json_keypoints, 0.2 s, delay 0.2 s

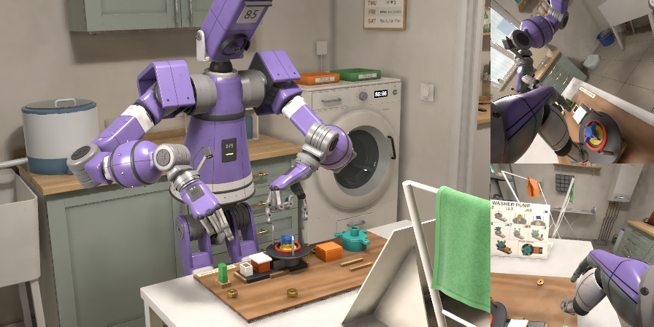R 478 -253 165, 12 45 -89, 96 -27 0, 23, tips 15 21 125, 15 74 125, 6 43 74, -10 40 66. L 434 -53 149, 21 -7 -98, 29 96 0, 53, tips 15 -1 125, 15 -94 126, 6 -43 74, -10 -40 66. Base. Camera 1665 -889 665, -84 49 -24, 51 86 -3
{"right": {"points": [463.1, -307.1, 271.2, 457.5, -247.6, 164.9, 498.6, -259.1, 164.9], "thumb": [15.4, 20.8, 124.5], "index": [15.2, 73.5, 125.1], "middle": [6.2, 43.4, 74.3], "ring": [-10.0, 40.1, 65.6]}, "left": {"points": [409.4, -44.7, 266.6, 444.7, -18.0, 149.3, 423.6, -87.5, 149.6], "thumb": [14.7, -0.9, 124.6], "index": [15.0, -93.6, 125.7], "middle": [6.1, -43.4, 74.0], "ring": [-9.9, -40.5, 65.9]}, "base": [0.0, 0.0, 0.000]}

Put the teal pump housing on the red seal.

{"right": {"points": [463.1, -307.0, 271.5, 457.5, -247.6, 165.2, 498.5, -259.1, 165.2], "thumb": [14.6, 20.3, 123.7], "index": [15.2, 73.3, 125.1], "middle": [6.1, 43.3, 73.7], "ring": [-10.1, 40.1, 65.7]}, "left": {"points": [400.4, -56.7, 265.3, 427.7, -16.1, 149.8, 438.0, -88.3, 149.9], "thumb": [14.7, -0.5, 124.6], "index": [15.0, -93.7, 125.7], "middle": [6.1, -43.5, 74.1], "ring": [-9.9, -40.5, 66.1]}}
